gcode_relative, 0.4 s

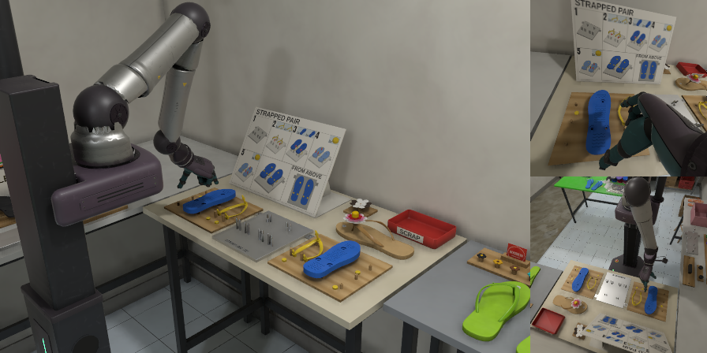R 470 243 113, 11 41 -91, 92 -40 -6, 72, tips 15 -12 123, 16 106 124, 6 44 74, -10 40 66, -21 39 60. Base. Camera -463 -1082 800, 63 68 -38, 73 -69 -3

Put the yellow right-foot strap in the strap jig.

G91 G1 X11.4 Y-31.0 Z9.7 A3.7 B-3.2 C-28.5 S71.7
